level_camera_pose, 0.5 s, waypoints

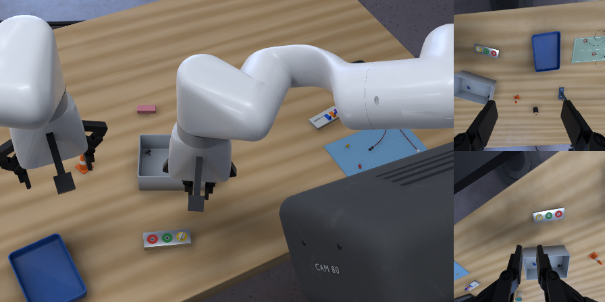R 9 868 603, 1 100 0, -100 1 4, 21. L -215 781 564, 0 100 0, -92 0 -40, 89. Camera 1036, 5 79 62, 100 -7 0
R502717401501600500400501504021 L446695391500600500408500460089

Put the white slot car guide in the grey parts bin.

R496739398500600500407500536018
